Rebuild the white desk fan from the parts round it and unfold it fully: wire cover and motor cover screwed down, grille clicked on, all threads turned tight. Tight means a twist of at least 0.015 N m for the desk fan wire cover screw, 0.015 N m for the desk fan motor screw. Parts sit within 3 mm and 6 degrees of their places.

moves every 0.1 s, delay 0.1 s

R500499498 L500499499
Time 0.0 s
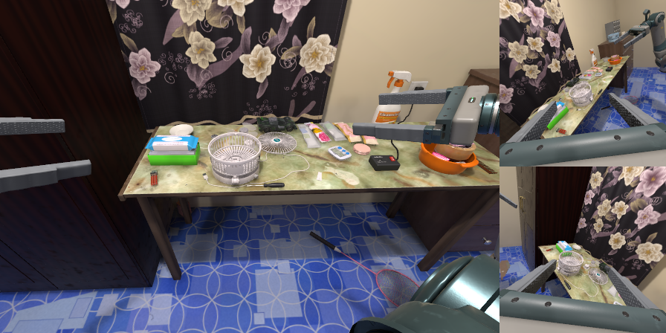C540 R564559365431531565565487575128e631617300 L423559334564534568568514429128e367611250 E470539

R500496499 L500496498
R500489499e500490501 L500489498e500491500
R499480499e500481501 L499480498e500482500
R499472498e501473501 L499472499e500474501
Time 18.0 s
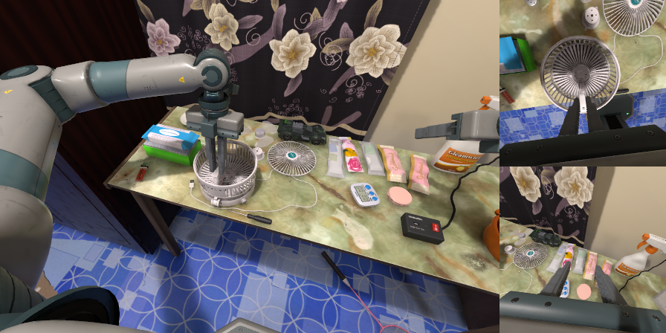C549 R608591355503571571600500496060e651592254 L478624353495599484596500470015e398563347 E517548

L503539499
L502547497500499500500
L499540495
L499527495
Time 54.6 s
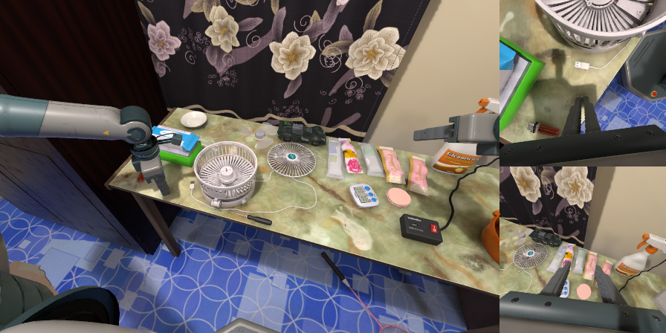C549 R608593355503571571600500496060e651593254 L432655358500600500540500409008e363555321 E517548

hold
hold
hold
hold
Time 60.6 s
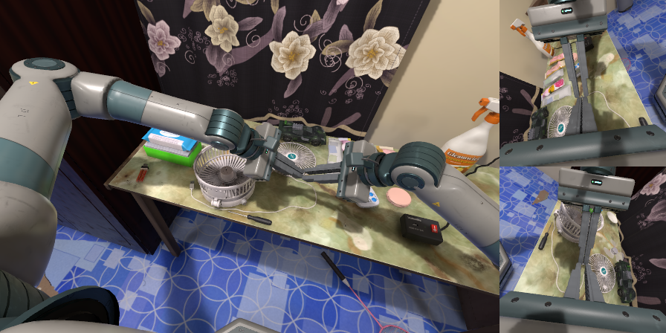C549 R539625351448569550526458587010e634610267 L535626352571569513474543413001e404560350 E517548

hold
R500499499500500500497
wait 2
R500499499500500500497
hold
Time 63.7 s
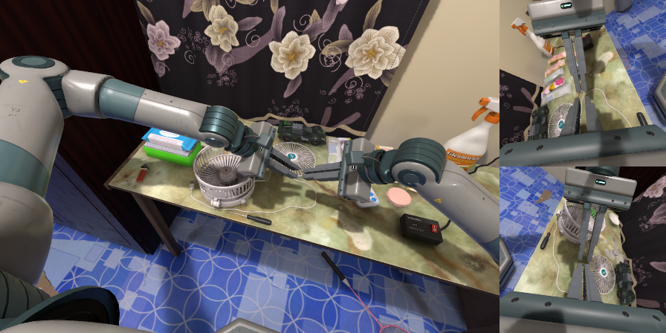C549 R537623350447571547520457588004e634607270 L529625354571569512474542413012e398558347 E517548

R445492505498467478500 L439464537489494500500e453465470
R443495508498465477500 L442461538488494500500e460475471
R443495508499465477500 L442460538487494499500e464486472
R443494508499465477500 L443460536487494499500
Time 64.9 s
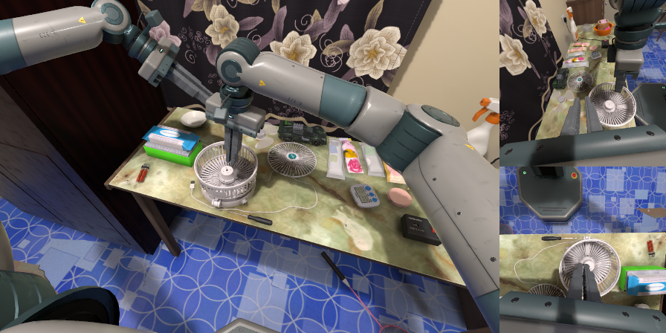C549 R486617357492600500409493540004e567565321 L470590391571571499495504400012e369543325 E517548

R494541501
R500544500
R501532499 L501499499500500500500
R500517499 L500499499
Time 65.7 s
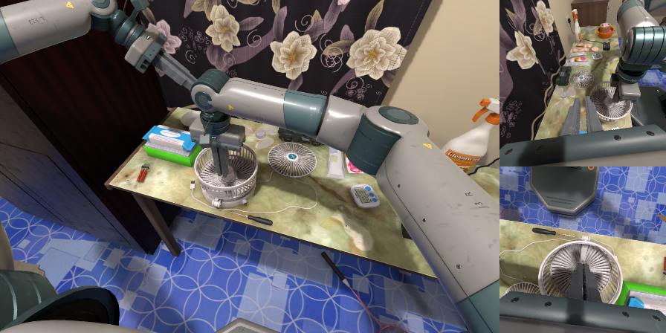C549 R481633358500600500404500529004e558568321 L465586394571570498496500400012e370542325 E517548

hold
R500499499
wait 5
L502499498
hold
hold
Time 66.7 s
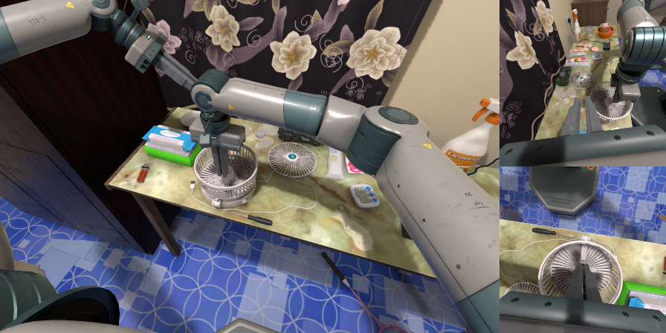C549 R481634358500600500404500529004e557568321 L465586394571570498496500400012e370542325 E517548

hold
hold
R498504487
R495509476499501500500
R494511472
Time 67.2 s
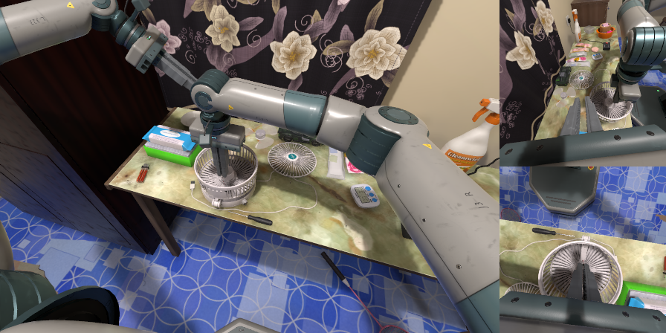C549 R480634358500600500404500529004e558568321 L466586394571570498496500400012e370542325 E517548

R495509477
R497508486
R499507493
R500506497
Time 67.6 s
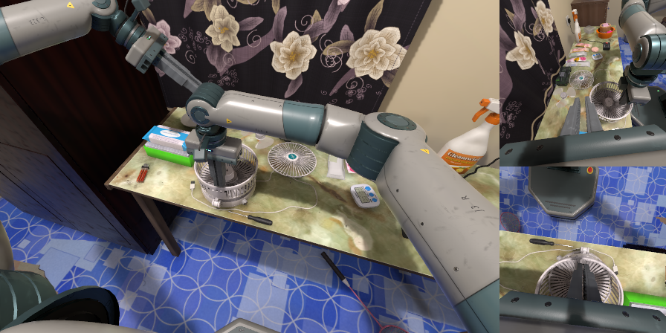C549 R479637350500600500404500530004e558571321 L466586394571570498496500400012e370542326 E517548

R500504498
hold
hold
hold
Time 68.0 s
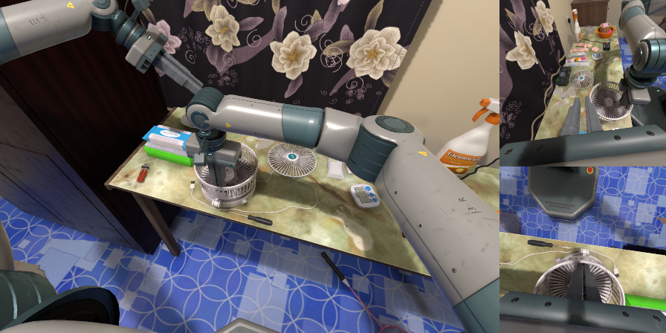C549 R478639350500600499405500530004e558572321 L466586394571570498496500400012e370542325 E517548

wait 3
R501499498
hold
hold
R501499499
hold
hold
R501501499
R501502499
R501503499
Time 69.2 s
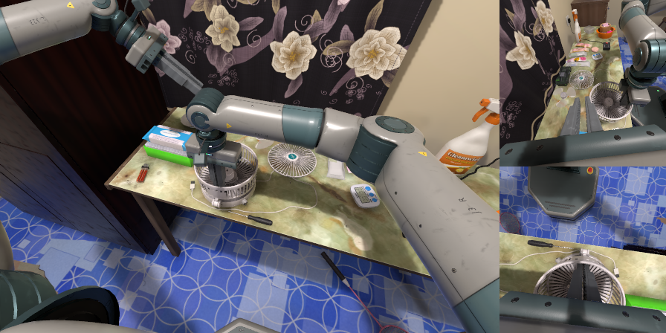C549 R478639350500600499405500530004e558572321 L466586394571570498496500400012e370542325 E517548

R500503499
R500502499
R500502499
hold
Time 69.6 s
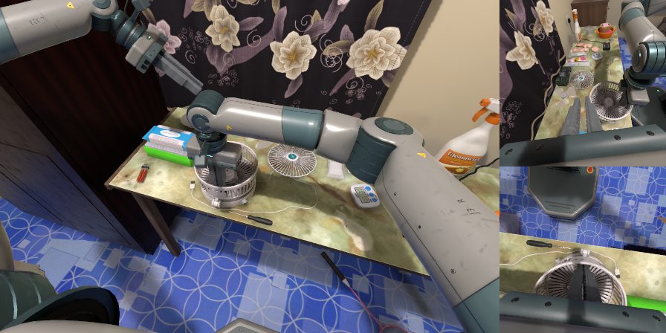C549 R478641350500600499405500530004e558573320 L466586394571570498496500400012e370542325 E517548

R501501499
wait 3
R500498499
R500496499
R500494499
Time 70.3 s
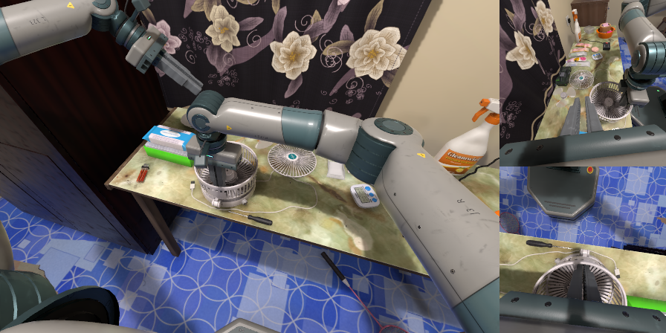C549 R478641350500600499405500530004e558573321 L466586394571570498496500400012e370542326 E517548

hold
R500497499
R501500499
R501502499
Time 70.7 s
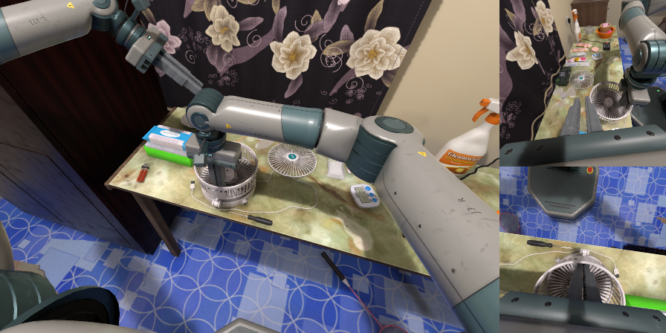C549 R478640350500600499405500530004e558572321 L466586394571571498496500400012e370542326 E517548

R501503499
hold
R500502499
hold
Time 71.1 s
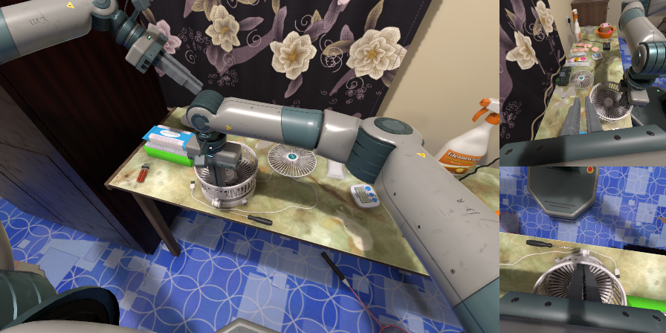C549 R478641350500600499405500530004e558573320 L466586394571570498496500400012e370542325 E517548

R500501499
hold
hold
hold
R500498498
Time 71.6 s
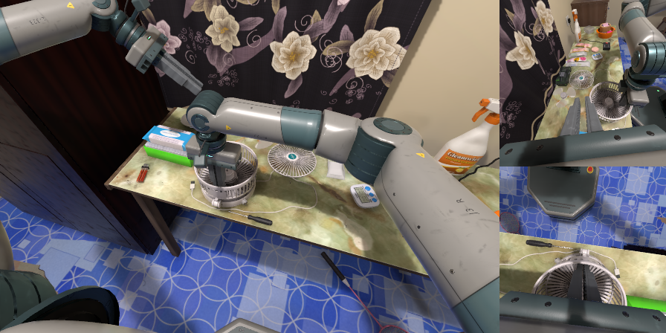C549 R478641350500600499405501530004e558573321 L466586394571570498496500400012e370542326 E517548

R500495498
R500494498
hold
hold
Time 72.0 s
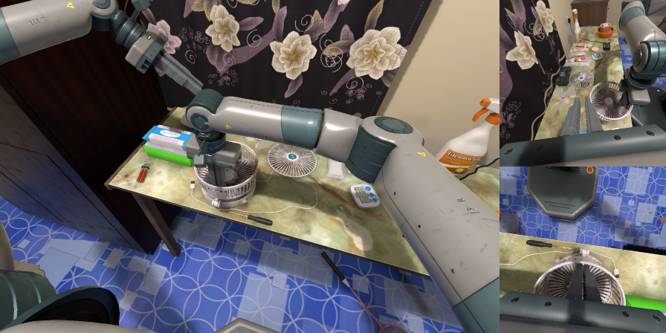C549 R478640350500600499405500530004e558572321 L466586394571570498496500400012e370542325 E517548

R501500499
R501502499
R501503499
R501503499
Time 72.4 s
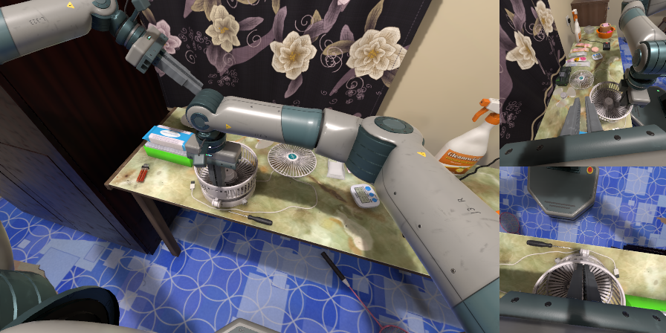C549 R478640350500600499405500530004e558572321 L466586394571570498496500400012e370542325 E517548

R500502499
R500502499
hold
hold
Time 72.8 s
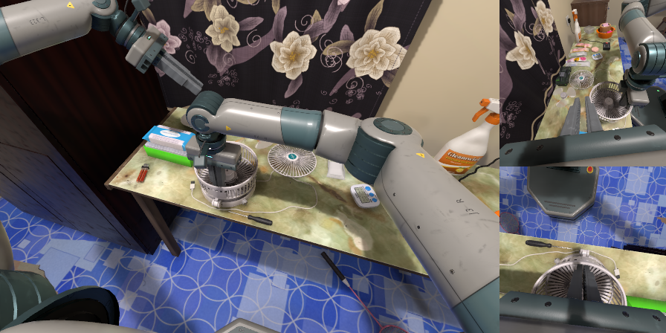C549 R478641350500600499405501530004e558573320 L466586394571570498496500400012e370542325 E517548

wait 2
R501500498
hold
R501501499
hold
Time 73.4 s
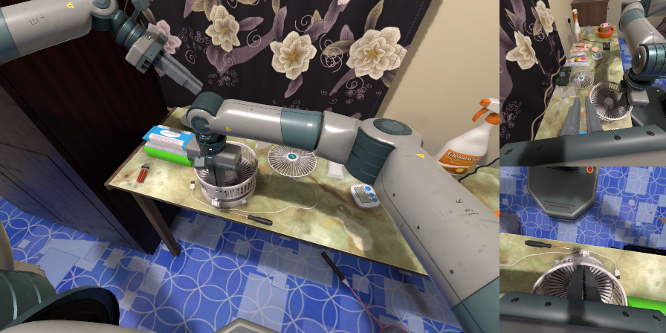C549 R478642350500600499405500530004e558573320 L466586394571570498496500400012e370542325 E517548

R501500499
hold
hold
R501500499500500500510
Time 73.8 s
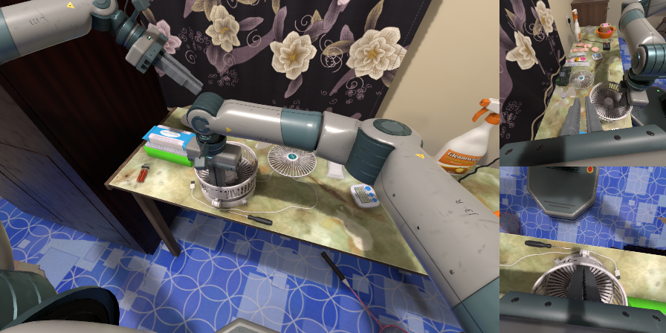C549 R478642350500600499404500530004e558573320 L466586394571570498496500400012e370542326 E517548

R501500499500500500506
hold
hold
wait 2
R500472499
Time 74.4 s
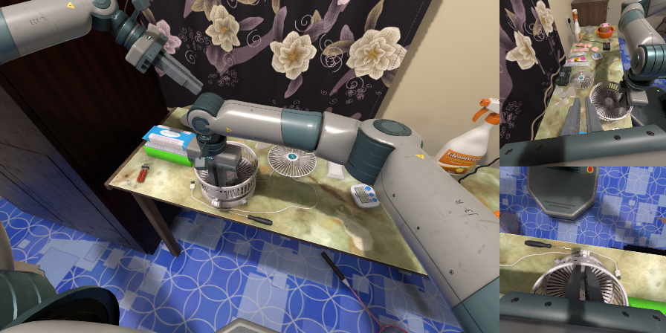C549 R478642350500600499405500530010e558573320 L466586394571570498496500400012e370542326 E517548

R501447499501501500500
R507434501501510500500e507467504
R515441502500520500500
R524457503500531500500
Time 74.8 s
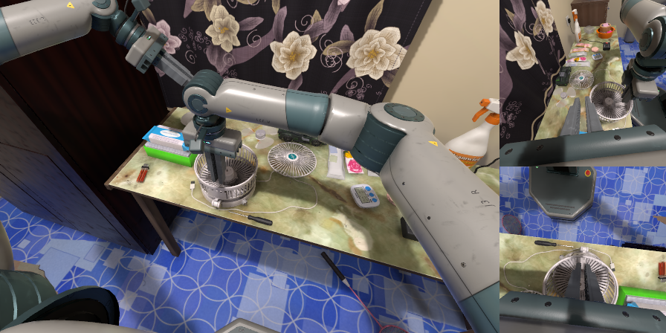C549 R480625350500600500408500538010e560564322 L466586394571570498496500400012e370542326 E517548

R529472504499539500500
R531483505500543500500
R532489506500545500500
R532493506500545500500
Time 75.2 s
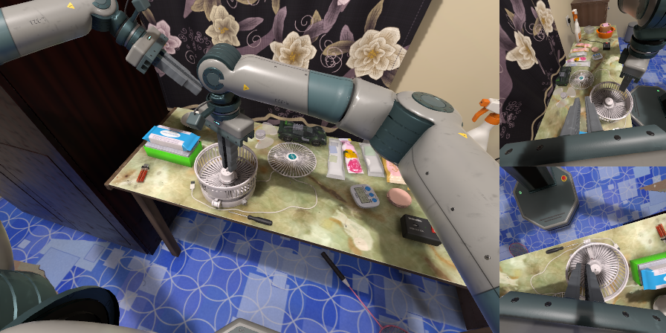C549 R489618352500600500434500575010e568561322 L466586394571570498496500400012e370542325 E517548

R532498506500546500500
R532502505500546500500
R533505505500546499500
R532506505500545499500e524497496
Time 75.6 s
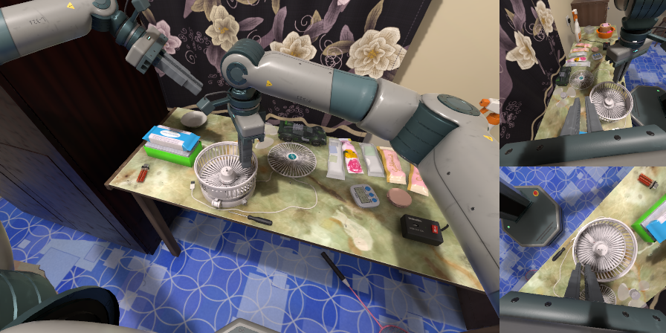C549 R500618355500600500481500598010e577562320 L465586394571570498496500400012e370542325 E517548

R532507505500545500500e526497495
R532507506500545500500
R532508506500546500500
R532509506500546500500
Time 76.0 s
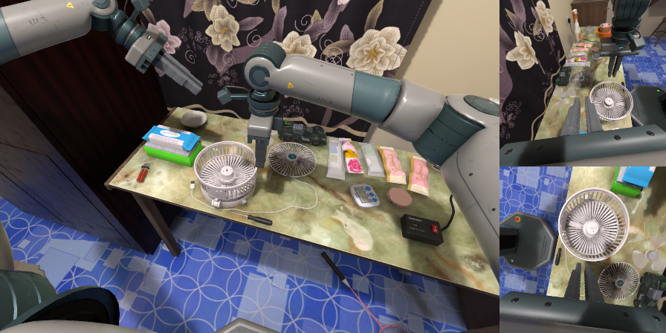C549 R509620357500600500525500597010e584561319 L465586394571570498496500400012e370542325 E517548

R533511506500546500500
R532514505500545500500
R533518505500545500500
R533523506500545500500
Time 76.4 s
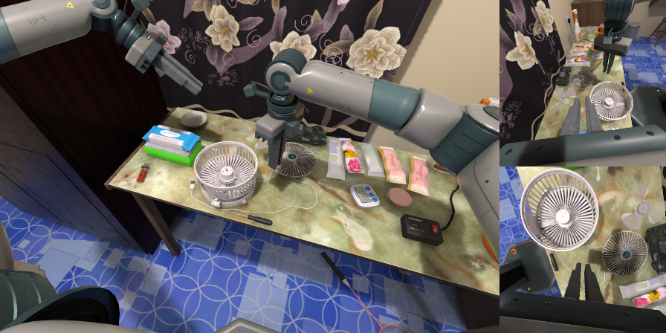C549 R521625359500600500575500566010e594565316 L465586394571570498496500400012e369542325 E517548

R532527506500545500500
R531532506500544500500
R528537505501540499500
R520544502501528499500
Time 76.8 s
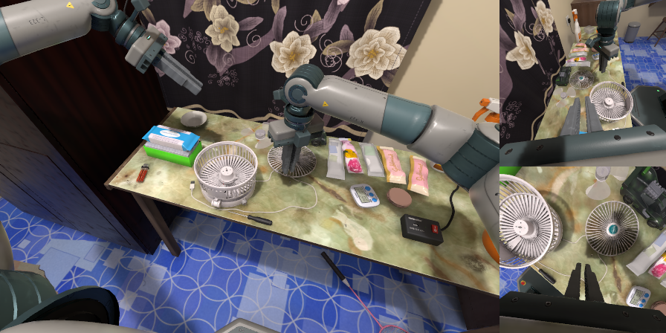C549 R529634361499600499596501527010e599570313 L465586394571570498496500400012e369542325 E517548

R511546501501516500500
R505534500
R502518499500502500500
R501505499
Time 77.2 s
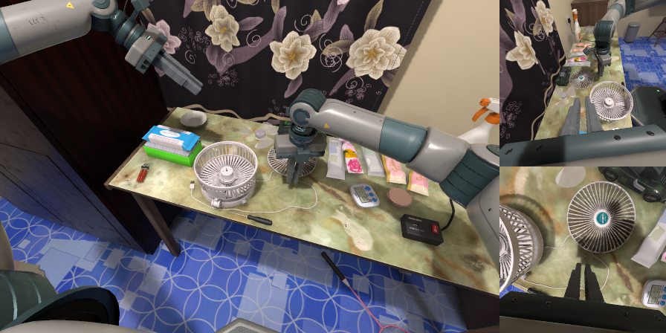C549 R533647362500600500600500508010e601579310 L465586394571571498496500400012e369542325 E517548

hold
hold
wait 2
R501508503500503500500
R501516506500507500500
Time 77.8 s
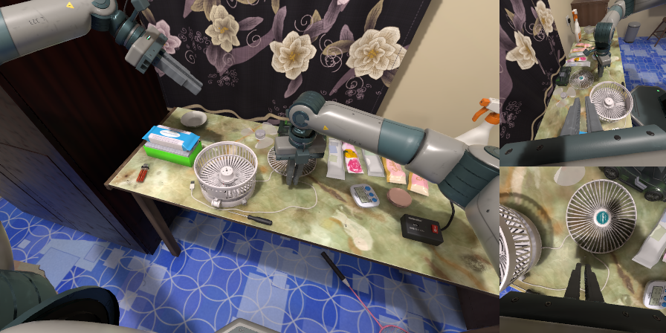C549 R533648362500600500600500508010e601580310 L465586394571570498496500400012e369542325 E517548

R501518506
R501514504
R501509501
R501506499
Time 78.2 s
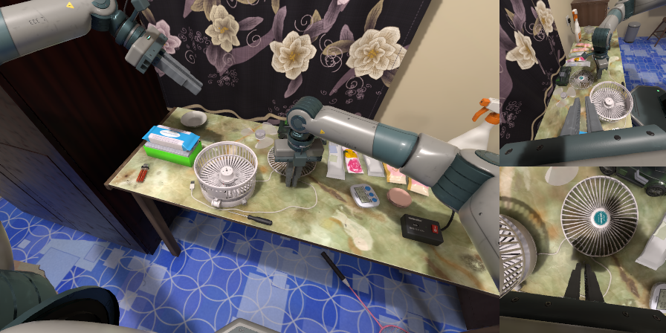C549 R533653364500600499600500502010e599583310 L465586394571571498496500400012e369542325 E517548

R501504499
hold
R501501499
hold
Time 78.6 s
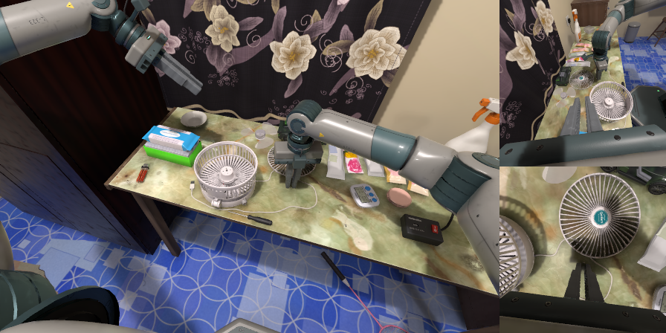C549 R534655364500600500600500502010e599583310 L465586394571571498496500400012e369542325 E517548

hold
hold
hold
R500500499
R500501499500501500500
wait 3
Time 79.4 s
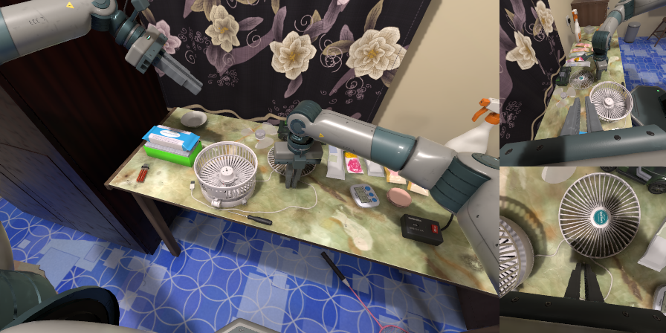C549 R534655364500600500600500501010e599584310 L465586394571570498496500400012e369542326 E517548

hold
hold
R501500499500500500497
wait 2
R501500499500500500497
